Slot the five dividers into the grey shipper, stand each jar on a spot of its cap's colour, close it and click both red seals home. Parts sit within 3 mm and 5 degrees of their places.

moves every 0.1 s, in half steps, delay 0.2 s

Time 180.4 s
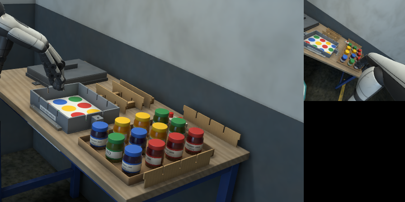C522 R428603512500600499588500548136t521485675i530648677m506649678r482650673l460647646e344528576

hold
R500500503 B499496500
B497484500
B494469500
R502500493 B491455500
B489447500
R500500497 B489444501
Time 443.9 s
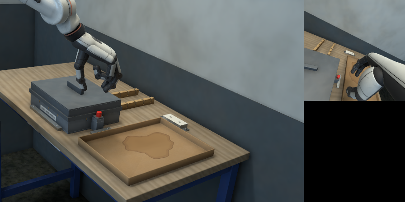C522 R469624576499600507594499535050t521531677i534602678m509602678r486557594l470556585e343530547

hold
hold
hold
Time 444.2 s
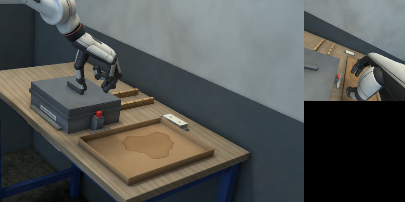C522 R469624576499600507594499535050t521531677i534602678m509602678r486557594l470556585e343530547

done
